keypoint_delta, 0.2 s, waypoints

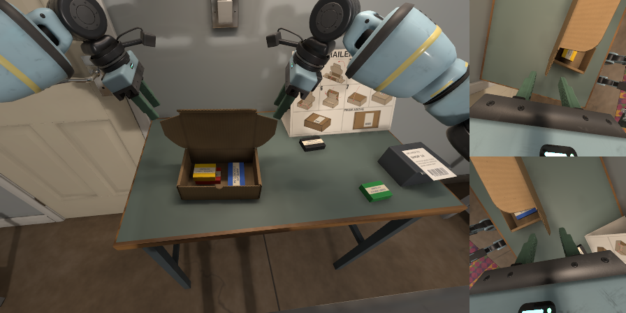R 115 279 434, -30 95 10, 18 -5 98, 45. L -209 277 428, 31 94 10, 19 5 -98, 45. Base. Head -6 47. Camera 504, 0 73 68, 100 0 0

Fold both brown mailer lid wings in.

R490520499499500502501500502 L510520500 B500500500 E503500
